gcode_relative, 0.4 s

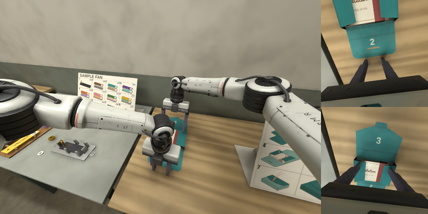R 547 -181 43, -20 12 -97, -51 -86 0, 108. L 359 -68 12, -2 1 -100, -51 -86 0, 50. Base. Camera 154 -19 502, 78 -18 -59, -22 -97 0

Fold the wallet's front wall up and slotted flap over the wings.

T1 G91 G1 X-0.2 Y-0.7 Z-12.3 A0.0 B0.0 C0.0 S107.6
T2 G91 G1 X7.2 Y-4.2 Z1.0 A0.0 B0.0 C0.0 S50.2
